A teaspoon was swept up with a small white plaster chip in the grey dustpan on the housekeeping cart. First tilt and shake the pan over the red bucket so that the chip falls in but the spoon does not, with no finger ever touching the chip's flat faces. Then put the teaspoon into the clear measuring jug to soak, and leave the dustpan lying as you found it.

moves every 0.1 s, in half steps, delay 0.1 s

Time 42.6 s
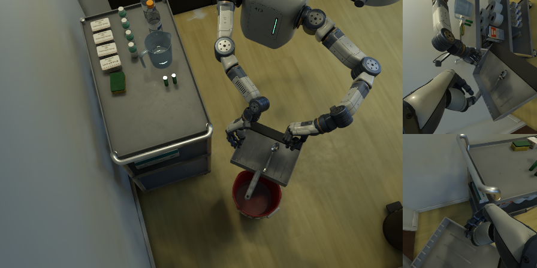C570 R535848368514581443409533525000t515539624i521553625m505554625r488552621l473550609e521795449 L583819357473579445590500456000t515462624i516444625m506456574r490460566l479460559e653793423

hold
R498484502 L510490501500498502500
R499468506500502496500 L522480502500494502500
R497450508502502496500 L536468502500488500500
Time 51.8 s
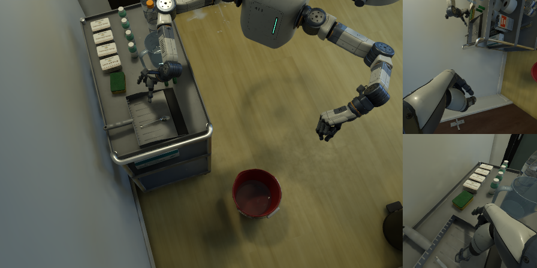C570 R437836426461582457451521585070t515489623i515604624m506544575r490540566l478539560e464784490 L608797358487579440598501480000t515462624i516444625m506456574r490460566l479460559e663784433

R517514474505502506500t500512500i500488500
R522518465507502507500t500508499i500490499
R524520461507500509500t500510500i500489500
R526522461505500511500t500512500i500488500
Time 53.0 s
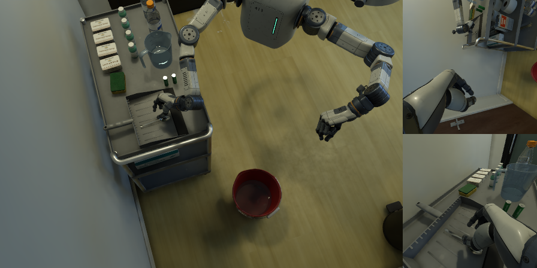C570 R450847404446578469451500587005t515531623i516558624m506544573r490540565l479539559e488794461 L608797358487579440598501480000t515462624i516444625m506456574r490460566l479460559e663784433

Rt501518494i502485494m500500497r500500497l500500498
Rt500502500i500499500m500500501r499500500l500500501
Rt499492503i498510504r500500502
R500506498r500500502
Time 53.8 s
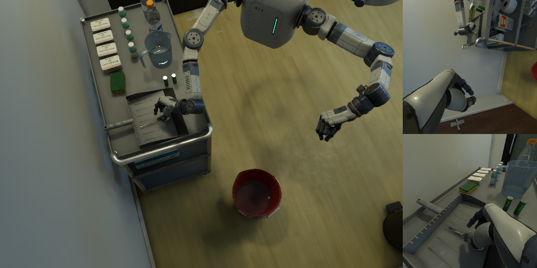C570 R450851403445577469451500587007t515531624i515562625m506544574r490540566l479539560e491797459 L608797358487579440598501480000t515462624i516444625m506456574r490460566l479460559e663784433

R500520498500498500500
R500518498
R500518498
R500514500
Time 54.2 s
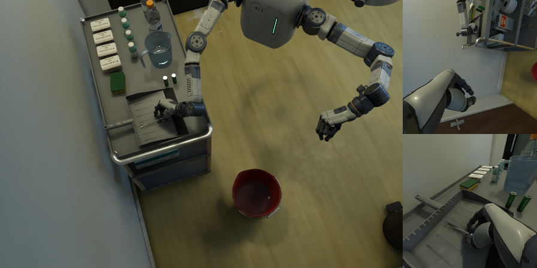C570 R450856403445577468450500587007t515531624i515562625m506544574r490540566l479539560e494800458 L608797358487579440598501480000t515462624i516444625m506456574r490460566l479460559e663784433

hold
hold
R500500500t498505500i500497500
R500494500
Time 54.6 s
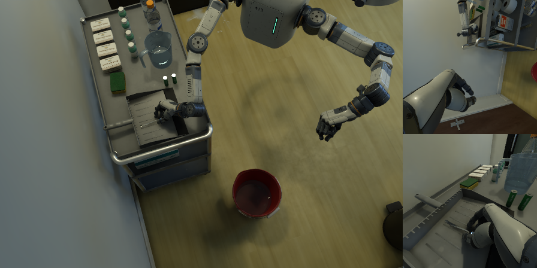C570 R450856402445577468450500586006t517532624i515562625m506544574r490540566l479539560e494800458 L608797358487579440598501480000t515462624i516444625m506456574r490460566l479460559e663784433

R498494502t498505500i500496500
Rt500505500i501496500
R500498500t500505500i500496500
Rt500505500i500496500
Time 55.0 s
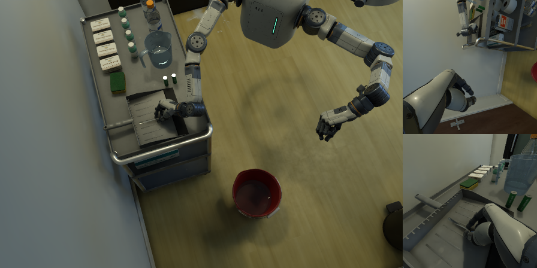C570 R450855403445577468450500587000t515538625i516557626m506544574r490540566l479539560e493799459 L608797358487579440598501480000t515462624i516444625m506456574r490460566l479460559e663784433

Rt500503499i500498499
Rt501506497i501493497m500500498r500500498l500500498
Rt501509496i502490496m500500497r500500497l501500497
Ri501492497m500500497r500500497
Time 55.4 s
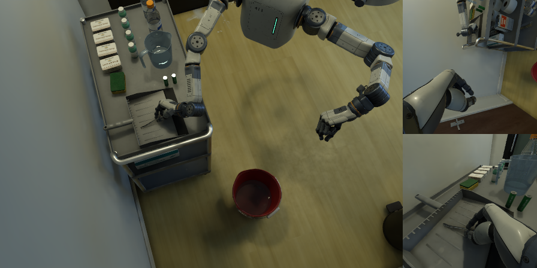C570 R450855403445577468450500587000t515541624i516556625m506544572r490540564l479539558e493799459 L608797358487579440598501480000t515462624i516444625m506456574r490460566l479460559e663784433

Rm500500497r500500497l501501497
Ri501492497m500500497r500500497
Rm500500497r500500497l500500498
Rm500500497r500500497l500500498
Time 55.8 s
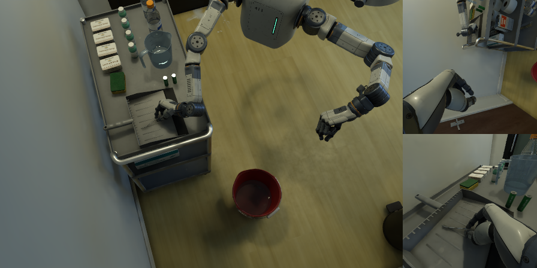C570 R450855403445577468450500587000t515541623i516555625m506544569r490540561l479540555e493799459 L608797358487579440598501480000t515462624i516444625m506456574r490460566l479460559e663784433

R500498500
R498492500m500500497r500501497l500501498
R498484500
R502478502500502498500m500500497l500501498
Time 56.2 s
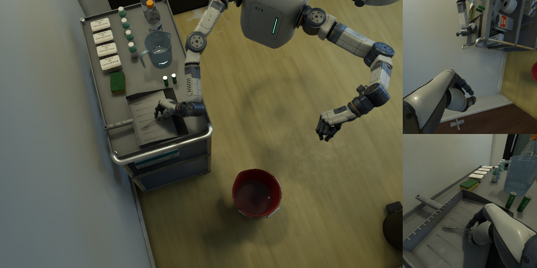C570 R449853403445577468450500587000t515542623i516555625m507544565r490541557l478540552e492798459 L608797358487579440598501480000t515462624i516444625m506456574r490460566l479460559e663784433

R506472501
R510464503500500500500m500501498r500501499l500501499
R513460505
R510466503
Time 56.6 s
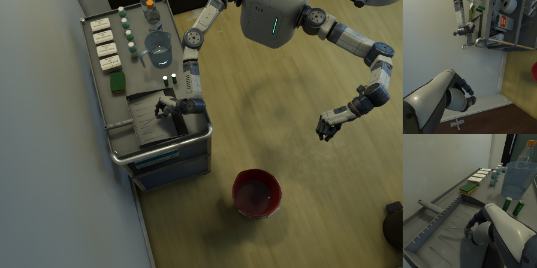C570 R452846403445578469450500587000t515542623i516555625m507545563r490542556l478542551e489793460 L608797358487579440598501480000t515462624i516444625m506456574r490460566l479460559e663784433

R506474501r499502499
R504486502
hold
hold
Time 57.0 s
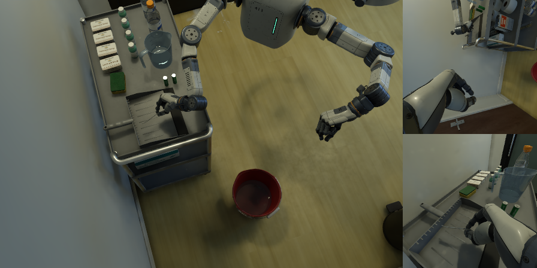C570 R453843404445578469450500587000t515542623i516555625m507545563r490543555l478542551e488791461 L608797358487579440598501480000t515462624i516444625m506456574r490460566l479460559e663784433

hold
R498492504500496500500
R497482512500490498500
R496468521502484496500
R497460527502480496500
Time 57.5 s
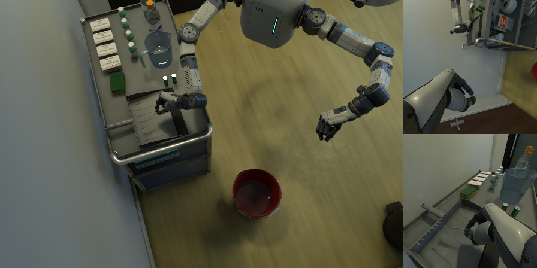C570 R452840406448578466446500584000t515542623i516555625m507545563r490543555l478542551e481788465 L608797358487579440598501480000t515462624i516444625m506456574r490460566l479460559e663784433

R498448534502474496500
R497440541503468494500
R495436543503466494500
R495436545503466494500
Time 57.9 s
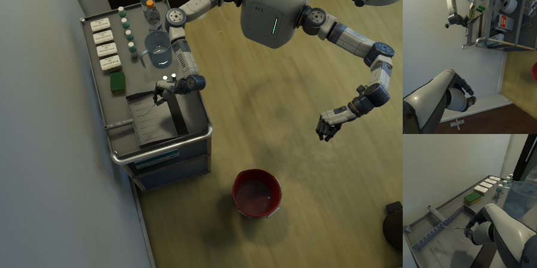C570 R452828413459581458429501571000t515542623i516555625m507545563r490543555l478542551e469779480 L608797358487579440598501480000t515462624i516444625m506456574r490460566l479460559e663784433

R495440549503466494500
R496446553505466491500
R495456559505464491500
R493466561503466494500
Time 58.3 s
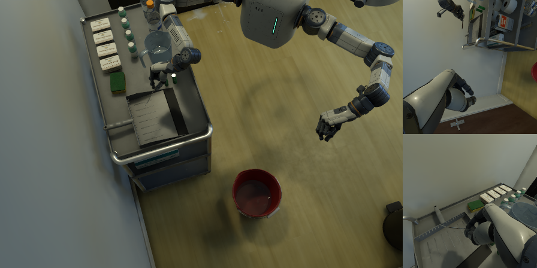C570 R452816424476584451413504550000t515542623i516555625m507545563r490543555l478542551e461773500 L608797358487579440598501480000t515462624i516444625m506456574r490460566l479460559e663784433

R491476567503466494500t500505498i502491497
R492486575503466494500
R493494579503466494500
R493500581503464494500
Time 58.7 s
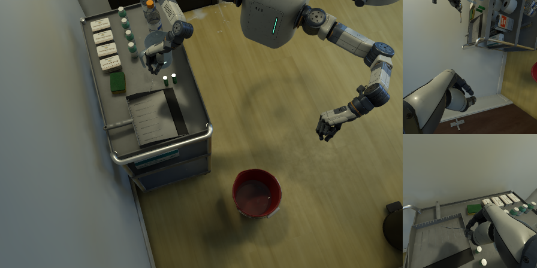C570 R451811440493586449404508526000t515541623i517554625m507545563r490543555l478542551e460777526 L608797358487579440598501480000t515462624i516444625m506456574r490460566l479460559e663784433

R493502583503464494500
R494504585503466494500
R495504583503466492500e547554597
R495504579503466494500
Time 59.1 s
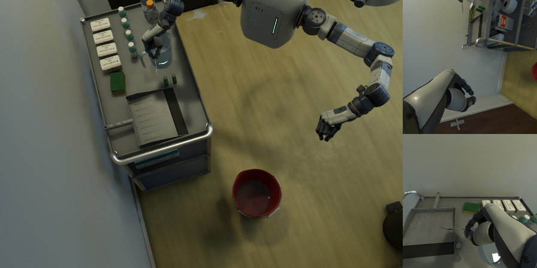C570 R451812458511587451401512500000t515540623i517554624m507545563r490543555l478542551e468788550 L608797358487579440598501480000t515462624i516444625m506456574r490460566l479460559e663785433

R495504567504472496500t501507498i500494497
R496502557504476496500
R497502543504482496500
R497502528502486498500
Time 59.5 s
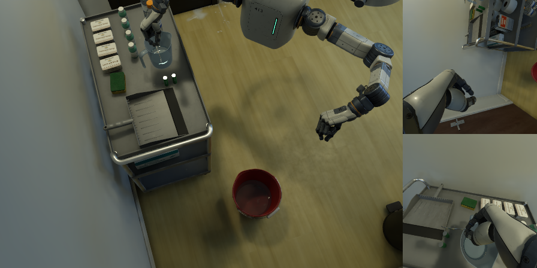C570 R451812472524587456403516480000t515541623i516554624m507545563r490543555l478542551e476795561 L608797358487579440598501480000t515462624i516444625m506456574r490460566l479460559e662785433

R500502514
hold
hold
R500510500506500499500
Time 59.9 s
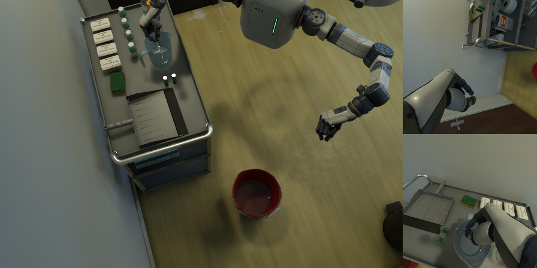C570 R451813475526587458404517476000t515541623i516554624m507545563r490543555l478542551e477795562 L608797358487579440598501480000t515462624i516444625m506456574r490460566l479460559e662785433

R500524498510498501500
R500536496514498502500
R500544496517498504500e491496491
R502544498517498506500
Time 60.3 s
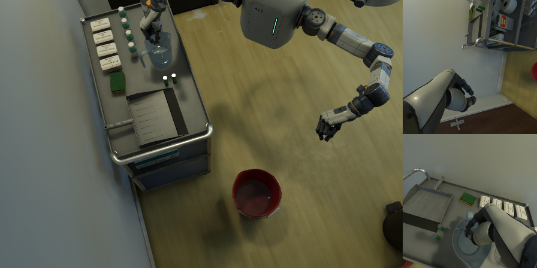C570 R450819475526590466405518476000t515541623i516554624m507545563r490543555l478542551e476794560 L608797358487579440598501480000t515462624i516444625m506456574r490460566l479460559e663785433

R502538498517498506500
R504536500519496504500i500498500
R506532499517496504500t501505498i501497499
R506530501517498504500t500500501i500502502m500498512r500497511l501497509
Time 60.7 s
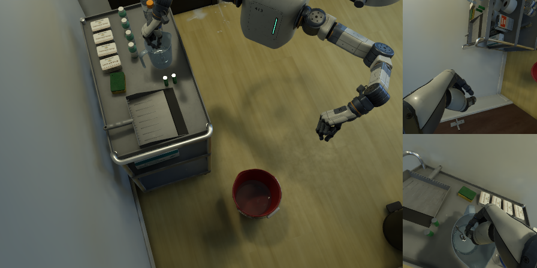C570 R451827475523595478405518476000t515543623i517553624m507545563r490543555l478542551e473792558 L608797358487579440598501480000t515462624i516444625m506456574r490460566l479460559e663785433

R504528502517498504500i500500502
R504528504517498504500t500501501
R502530504517498504500t501500500i500497499
R503526506515496504500t501506498i501493497m500501499r500500499l500501499
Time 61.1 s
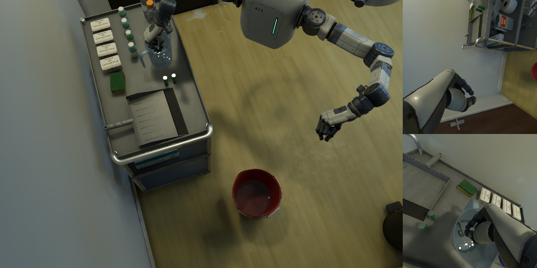C570 R452834476520597491404518477000t515541625i517554626m507543574r490540566l479539560e471789554 L608797358487579440598501480000t515462624i516444625m506456574r490460566l479460559e663785433

R502514504t501511496i501489496m500500497r500500497l501500497
R500504502502500500500t500505499i500496499m500500497l501500497
R500500500t501505499i501496499m500500497r500500497l501500497
Rt501504499m500500497r500500497
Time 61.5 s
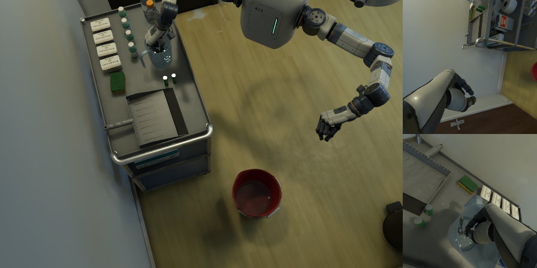C570 R452837477519598496404518477000t514542624i516553626m507543572r490540563l479539557e470789554 L608797358487579440598501480000t515462624i516444625m506456574r490460566l479460559e663785433

Ri501496499m500500497
R498488500496500498500t501500499i500499499m500500499r500501500
R496474498492502499500t500492500i499507500m500500503r500500502l500500502
R494462499488502497500t500485500i498514500m500500505r500501503
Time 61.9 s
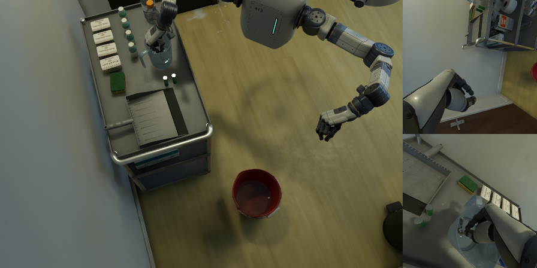C570 R452835477520598494404518476000t515541624i517553625m507544569r490540562l479539555e471789554 L608797358487579440598501480000t515462624i516444625m506456574r490460566l479460559e663785433

R494452499483502496500t500486500i499513500m500500502r500501503
R494446501481502496500i499508500m500500502r500500502l500500502
R494444503479504494500
R496442502475504493500r500499501l500500502
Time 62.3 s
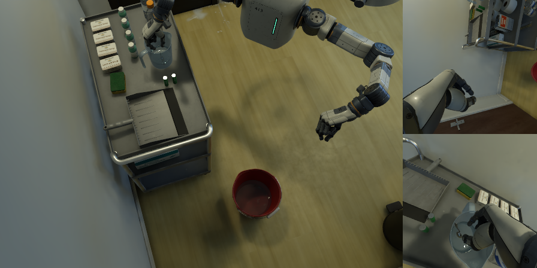C570 R451824476522596481404517476014t515526624i515567625m507543573r490541565l479539558e473791558 L608797358487579440598501480000t515462624i516444625m506456574r490460566l479460559e663785433

R498436502473504493500e514518515
R500430496471506493500e507518505
R503424490469506493500
R505426487471504493500
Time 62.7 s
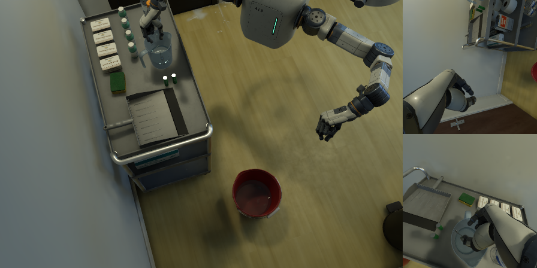C570 R450809475525588461404517476015t515526624i515568626m507543574r490540566l478539560e475794560 L608797358487579440598501480000t515462624i516444625m506456574r490460566l479460559e663785433

R504434485475504493500
R502446486479504494500
R503466490487502495500
R501480494492500497500
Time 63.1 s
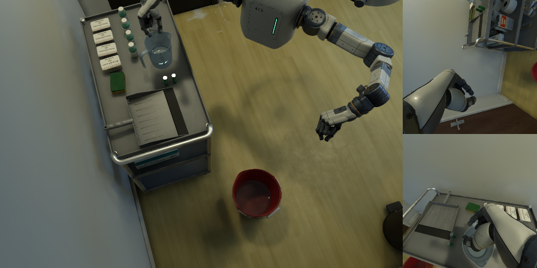C570 R451795471528579445404517476015t515526624i515568626m507543574r490540566l478539560e474793558 L608797358487579440598501480000t515462624i516444625m506456574r490460566l479460559e663785433

hold
hold
hold
Rt500491500i500510500 Lt500511500i499490500
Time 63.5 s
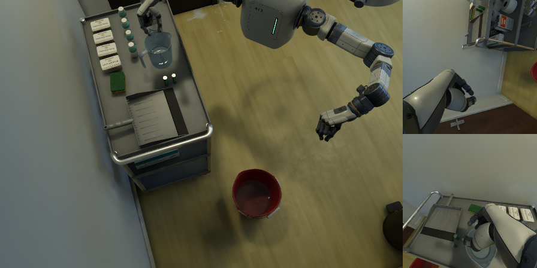C570 R452794471529577443405518476015t515526624i515568626m507543574r490540566l478539560e474793558 L608797358487579440598501480000t515462624i516444625m506456574r490460566l479460559e663785433

Rt500482500i500519500 Lt500522500i499478500
Ri500516500 Lt500520500
hold
Ri500501500
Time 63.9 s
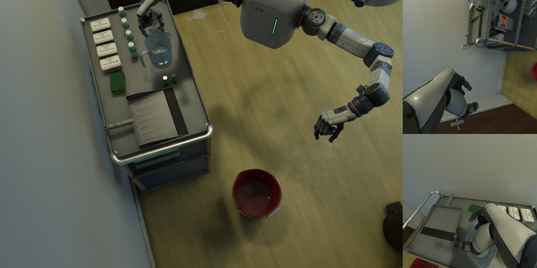C570 R452794471529577444405518476040t515510624i515585626m507543574r490540566l478539560e474793558 L608797358487579440598501480027t515482624i515424625m506456574r490460566l479460559e663785433

hold
hold
hold
hold
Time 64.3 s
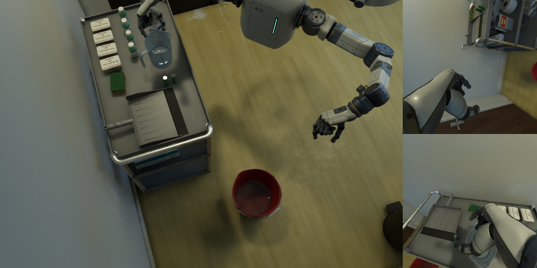C570 R452794471529577444405518476042t515508624i515585626m507543574r490540566l478539560e474793558 L608797358487579440598501480030t515484624i515422625m506456574r490460566l479460559e663785433

hold
hold
hold
hold
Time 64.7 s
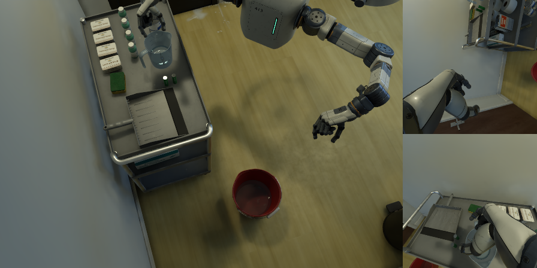C570 R452794471529577444405518476042t515508624i515585626m507543574r490540566l478539560e474793558 L608797358487579440598501480030t515484624i515422625m506456574r490460566l479460559e663785433

hold
hold
hold
hold
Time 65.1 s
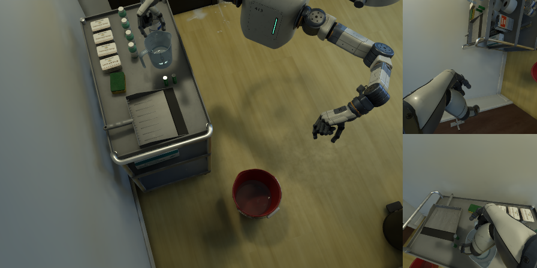C570 R452794471529577444405518476042t515508624i515585626m507543574r490540566l478539560e474793558 L608797358487579440598501480030t515484624i515422625m506456574r490460566l479460559e663785433

hold
hold
hold
hold
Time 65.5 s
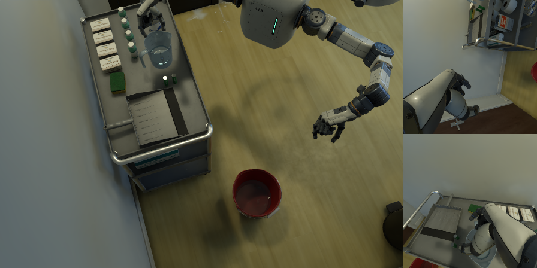C570 R452794471529577444405518476042t515508624i515585626m507543574r490540566l478539560e474793558 L608797358487579440598501480030t515484624i515422625m506456574r490460566l479460559e663785433

hold
hold
hold
hold
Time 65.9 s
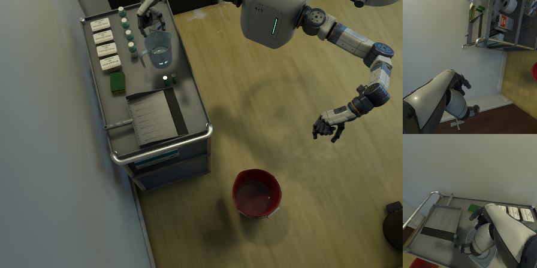C570 R452794471529577444405518476042t515508624i515585626m507543574r490540566l478539560e474793558 L608797358487579440598501480030t515484624i515422625m506456574r490460566l479460559e663785433

done
